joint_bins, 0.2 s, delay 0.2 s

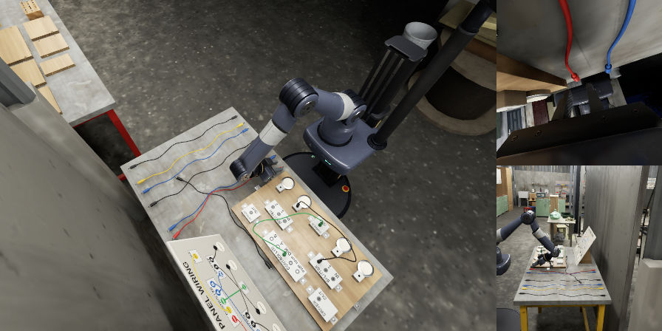R joints 6 61 76 2 98 1, 386 -26 42, -81 11 -57, -13 -99 0, 29. Torso joints 530. Base. Camera 841 326 1008, -32 -39 -87, -80 60 3

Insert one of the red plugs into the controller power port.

128 129 129 128 126 128 67 128 128 128 128
